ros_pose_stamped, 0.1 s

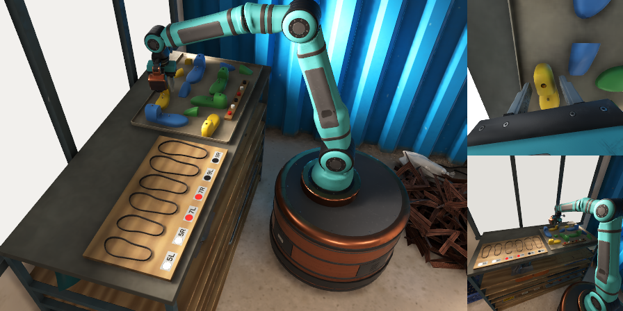R 807 65 42, 0 0 -100, -95 -30 1, 55. Camera 61 1299 1025, 24 -68 -70, -94 -34 1
pose: {position: {x: 0.8072, y: 0.0645, z: 0.0424}, orientation: {x: 0.806, y: -0.592, z: -0.001, w: 0.003}}
gripper: {position: 0.0551}

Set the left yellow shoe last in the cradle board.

pose: {position: {x: 0.8071, y: 0.0644, z: 0.0320}, orientation: {x: 0.806, y: -0.592, z: -0.001, w: 0.002}}
